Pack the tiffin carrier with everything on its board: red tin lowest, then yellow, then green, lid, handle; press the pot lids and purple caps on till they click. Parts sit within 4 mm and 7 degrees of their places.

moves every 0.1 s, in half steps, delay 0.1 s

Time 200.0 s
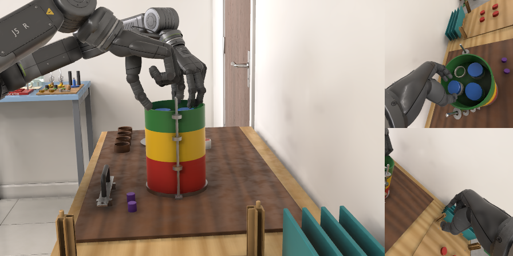C513 R487537468525597507593474525028t515517624i515577626m507544574r490540566l478539559e403529406 L496550559500600503433498574042t515482624i524425625m506425625r490458559l478460553e425519629

L498400517500480500500l500501503e487450482
L496420543501474498500r500500504e478462504
L493468578500468500500r500500502l500500502e467484537
L493512603498468499500r500500502e460504563
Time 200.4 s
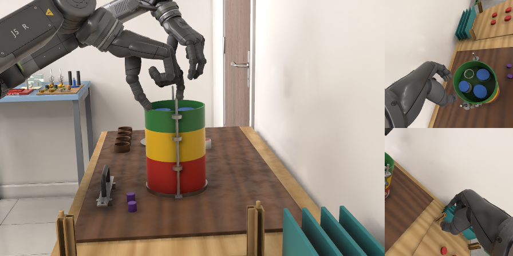C513 R487537468525597507593474525028t515517624i515577626m507544574r490540566l478539559e403529406 L495538570500600503420498560042t515482624i524425625m506425625r490459564l478460557e420511630

L494536610498472499500e460518567
L493546607500476500500r500500502l500500502e459526564
L493546603500478500500r500501501e460528558
L493546603500476500500e460532556
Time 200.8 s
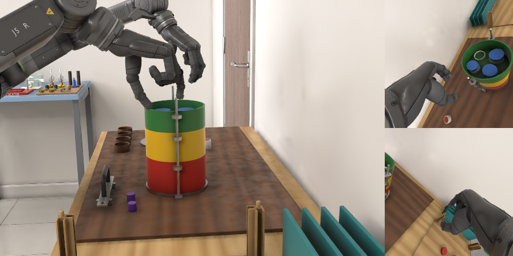C513 R487537469525597507593474525028t515517624i515577626m507544574r490540566l478539559e403528406 L494546589500600502411499546042t515482624i524425625m506425625r490459566l478460559e411516644

L492546605500476500500l501501501e458528550
L492546605500476500500
L492544605500476500500
L492548606500476500500
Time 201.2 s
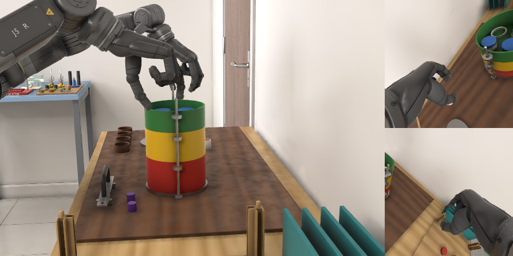C513 R487537469525597507593474525028t515517624i515577626m507544574r490540566l478539559e403529406 L493556610499600502405499530042t515482624i524425625m506425625r490460566l479461560e403522654

L492548605500478500500
L492548605500478500500e465526529
L493546603501476498500e464524526
L494544605501476498500e470526523
